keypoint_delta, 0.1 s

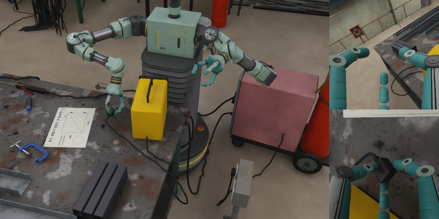R -276 1194 1348, -17 83 -52, 39 55 74, 32, tips 0 -20 144, 24 13 146, -21 12 146. L 169 871 1219, -64 7 -76, -77 -10 63, 62, tips 0 39 147, 34 -19 147, -33 -19 147. Camera 2003, 0 66 75, 100 -1 0

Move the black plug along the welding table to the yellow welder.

R523514485504509512493492489t500503499i468494483m530495484 L500500500497499503504500497t500500500i500500500m500500500
